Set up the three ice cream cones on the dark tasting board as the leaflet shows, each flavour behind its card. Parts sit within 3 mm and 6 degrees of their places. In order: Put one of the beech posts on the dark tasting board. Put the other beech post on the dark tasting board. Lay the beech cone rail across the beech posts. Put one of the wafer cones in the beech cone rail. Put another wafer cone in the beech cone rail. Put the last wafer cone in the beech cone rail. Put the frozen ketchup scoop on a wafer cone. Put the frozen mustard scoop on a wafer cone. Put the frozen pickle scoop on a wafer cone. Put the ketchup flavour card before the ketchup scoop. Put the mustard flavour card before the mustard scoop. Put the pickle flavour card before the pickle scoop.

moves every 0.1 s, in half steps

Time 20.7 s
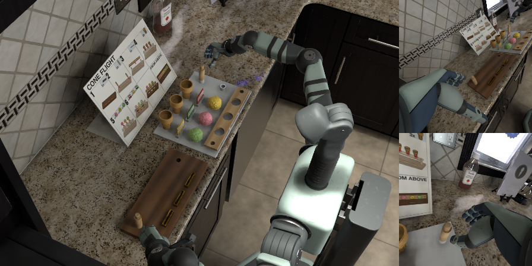C552 R517844614456589489476500597045t512511604i518568605m503568605r490569602e603793560 L481812400529591529570500429080t513510603i518411604m503410605r489410602e526796331

hold
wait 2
R500500498
R499500496
hold
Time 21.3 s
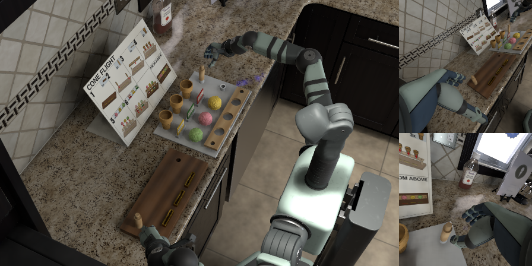C552 R517845614456589489476500597045t512511604i518568605m503568605r490569602e603793560 L481812400529591529570500429080t513510603i518411604m503410605r489410602e526796331

hold
hold
R498508498t500501500i500499500m500499500r500499500
R493518495t500502500i500498500r500498500
R487530494502500502500i500499500r500497500
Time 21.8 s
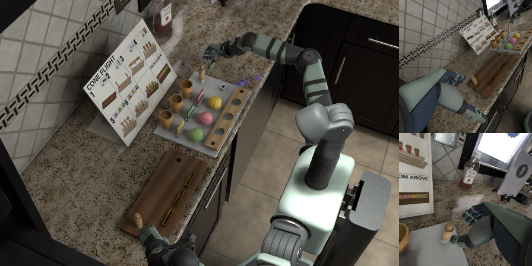C552 R516846614456589489476500597044t512511604i518568605m503568605r490568602e602793560 L481812400529591529570500429080t513510603i518411604m503410605r489410602e526796331

R483536494t501508500i500496500m500498500r500497500
R485538494t500503500i500497500m500497500
R485534494t500503500m500499500r500498500e477520503
R486528496t500508498i500494499m500496499
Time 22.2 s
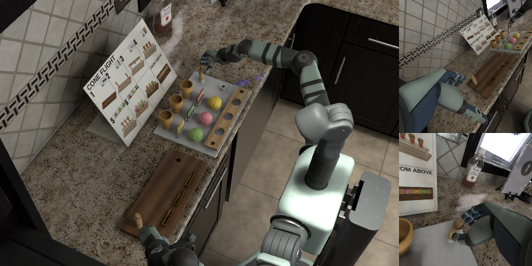C552 R512854612455589490476499597037t513516605i518564605m503565605r490565602e599797560 L481812400530591529570500429080t513510603i518411604m503410605r489410602e526796331

R490522497t500499500i500499500m500498500
R496512497t500498500
R500504498
hold
